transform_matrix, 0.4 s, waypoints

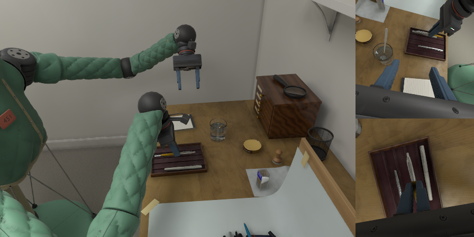R 708 -74 66, 31 1 -95, 4 -100 0, 8. L 772 141 208, 0 -68 -73, -100 0 0, 59. Camera 724 -763 686, 0 82 -57, 100 -3 -6
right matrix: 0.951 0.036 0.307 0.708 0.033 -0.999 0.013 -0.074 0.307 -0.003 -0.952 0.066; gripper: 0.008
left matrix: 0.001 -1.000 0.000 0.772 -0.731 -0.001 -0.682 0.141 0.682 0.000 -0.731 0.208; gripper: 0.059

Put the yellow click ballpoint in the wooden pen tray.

right matrix: 0.951 0.035 0.307 0.707 0.033 -0.999 0.013 -0.075 0.308 -0.002 -0.952 0.042; gripper: 0.000
left matrix: 0.001 -1.000 0.000 0.772 -0.732 0.000 -0.681 0.142 0.681 0.001 -0.732 0.208
